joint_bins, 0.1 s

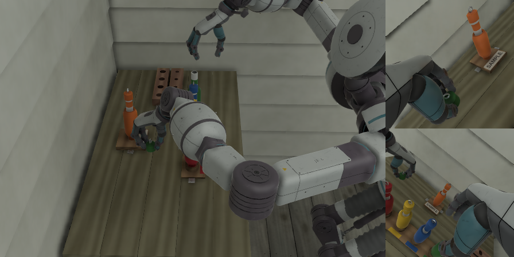R joints -21 105 82 121 89 -76 37, 639 -328 362, 1 2 -100, 98 19 2, 60, tips 21 18 153, 34 98 154, 9 98 154. L joints 130 33 -92 99 67 -65 52, 829 -6 175, 0 0 -100, -94 34 0, 24, tips 21 -35 153, 34 -80 154, 9 -80 154. Torso joints 310. Base. Camera 626 1314 1240, 3 -80 -60, -100 -4 0

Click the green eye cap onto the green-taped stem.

129 120 128 124 131 126 115 129 128 128 128 128 128 128 128 128 128 130 119 129 125 127 123 135 20 128 128 128 128 128 128 128 128 128 129 128 128 128
